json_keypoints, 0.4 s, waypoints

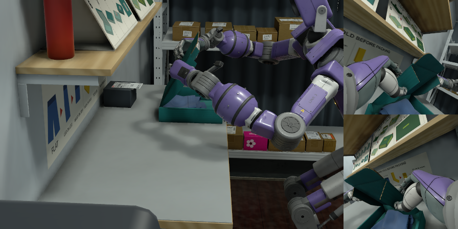R 597 -157 183, 7 89 -46, 93 11 34, 28, tips 15 25 125, 21 67 125, 4 69 125, -13 68 122. L 596 89 188, -1 -94 -35, -87 18 -45, 27, tips 14 -26 124, 21 -67 126, 4 -68 125, -12 -66 122. Base. Camera 514 1906 655, 6 -94 -33, -100 -7 1
{"right": {"points": [588.7, -263.6, 237.9, 574.6, -159.7, 174.7, 619.2, -154.7, 191.1], "thumb": [14.6, 25.3, 124.5], "index": [21.0, 67.4, 125.1], "middle": [3.6, 68.7, 125.2], "ring": [-13.0, 67.8, 121.7]}, "left": {"points": [596.9, 201.6, 229.6, 575.4, 93.4, 176.9, 616.6, 85.1, 198.1], "thumb": [14.4, -25.6, 124.3], "index": [21.1, -66.9, 125.5], "middle": [4.0, -68.4, 124.9], "ring": [-12.4, -65.5, 121.9]}, "base": [0.0, 0.0, 0.000]}

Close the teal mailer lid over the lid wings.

{"right": {"points": [590.5, -286.5, 239.9, 575.0, -182.7, 176.3, 622.6, -177.4, 193.7], "thumb": [14.8, 23.0, 124.5], "index": [21.1, 70.6, 125.2], "middle": [3.7, 70.7, 125.0], "ring": [-13.0, 71.2, 121.7]}, "left": {"points": [599.2, 224.6, 231.7, 577.9, 116.1, 179.7, 618.6, 108.1, 200.3], "thumb": [15.0, -26.8, 124.2], "middle": [4.0, -68.7, 124.8], "ring": [-12.4, -65.7, 121.9]}, "base": [0.2, 0.0, 0.000]}
